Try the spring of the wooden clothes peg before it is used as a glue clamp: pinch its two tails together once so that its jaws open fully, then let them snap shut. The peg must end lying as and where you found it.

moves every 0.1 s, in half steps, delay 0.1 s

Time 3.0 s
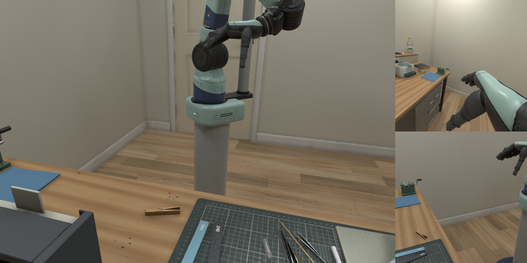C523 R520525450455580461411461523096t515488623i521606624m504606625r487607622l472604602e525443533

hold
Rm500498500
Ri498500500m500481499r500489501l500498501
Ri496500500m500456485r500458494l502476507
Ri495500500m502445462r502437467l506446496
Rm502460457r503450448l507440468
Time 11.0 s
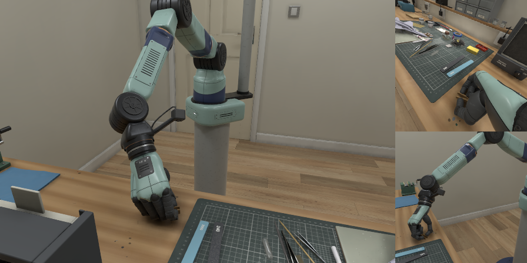C523 R490595363537593503513498401002t517533607i518557609m506543574r490540566l478539560e481496465

Rt502513492i503488491m500500497r500500497l501500497
Rt502514492i503487491m500500497r500500497
Rt502514493i503486492m500500497r500500497l501501497
Rm500500497r500500497
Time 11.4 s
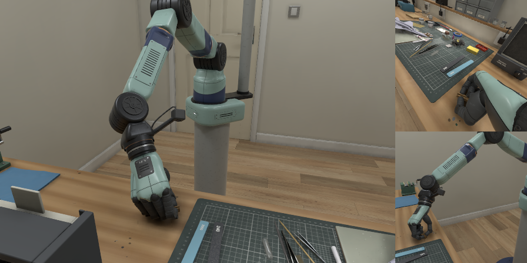C523 R490595363537593503513498401000t518536605i519555606m506543571r490540563l479539557e481496465

Rt501513494m500500497r500500497l500500498
Rt501514493i503487492m500500497r500500497l500500498
hold
Rt502514492i503486491m500500497r500501497l500501498
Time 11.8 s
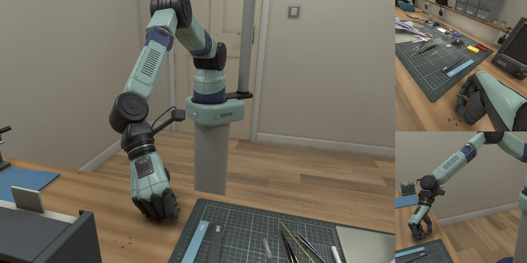C523 R490595363537593503513498401000t518536606i519554608m506543567r490540559l479540554e481496465

hold
Rt501511494i502489493
Rt500504498i500496498m500500501r500500501
Rt500499500i500501500m500500502l500499501
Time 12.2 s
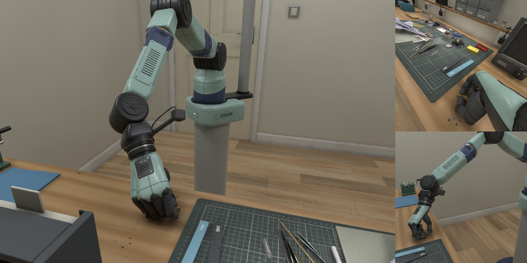C523 R490595363537593503513498401000t518536606i519553608m506543565r491541557l479541552e481496465

Rt500497500i499503499r500499501
Rt501496500i500503499
Rt499486499i498515498m500500504r500500503l500500503
Rt499484499i498517498m500500505r500500504
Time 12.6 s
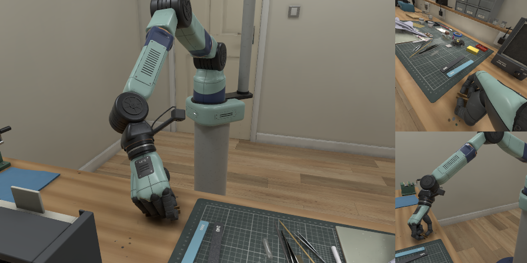C523 R490595363537593503513498401003t517533606i518558608m506543567r491540558l478540553e481496465

Rt499492500i498511499m500500505r500499503l500500502
Rt500500501i500502500m500500504r500500502l500500502
Ri500498501r500500502
Rl500500502
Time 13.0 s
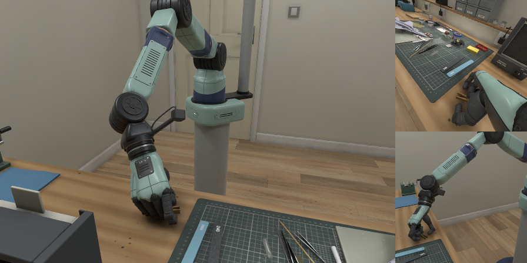C523 R490595363537593503513498401022t516521607i517572607m506543573r491540563l478540556e481496465

Rr499501503l501499503
R498498501
R498490501
R498478501
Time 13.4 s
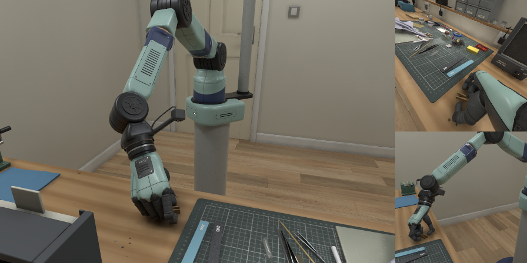C523 R490595363537593503513498401020t517522607i517571608m506543574r490540566l479539560e481496465

R497464503
R495450507
R489434512
R483424517
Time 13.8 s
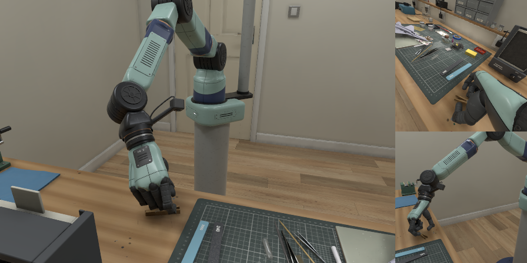C523 R489586364537593503513498401020t517522607i517571608m506543574r490540566l479539560e482490468

R480420522
R478422524
R480434522
R483450517
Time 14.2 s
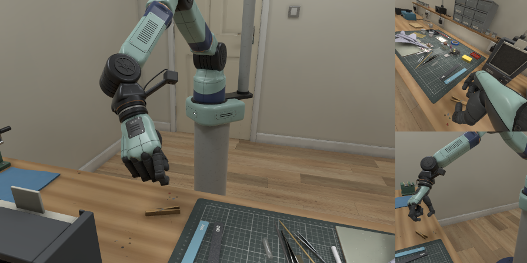C523 R485574367537593503513498401020t517522607i517571608m506543574r490540566l479539560e482483473

R491472511
R495488504
R498498501
hold
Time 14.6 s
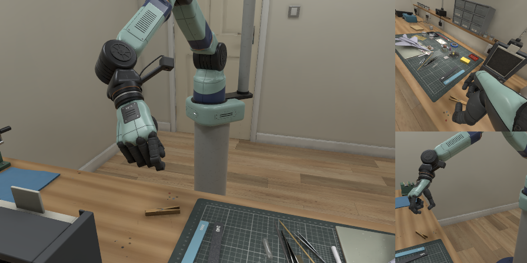C523 R483569369537593503513498401020t517522607i517571608m506543574r490540566l479539560e482480476

hold
hold
hold
hold
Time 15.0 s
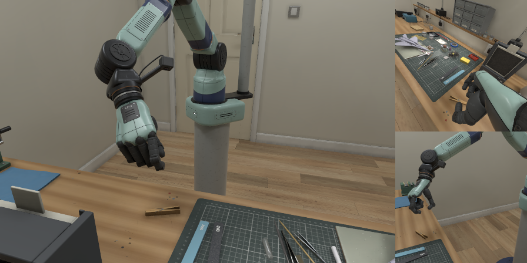C523 R483569369537593503513498401020t517522607i517571608m506543574r490540566l479539560e482480476

hold
hold
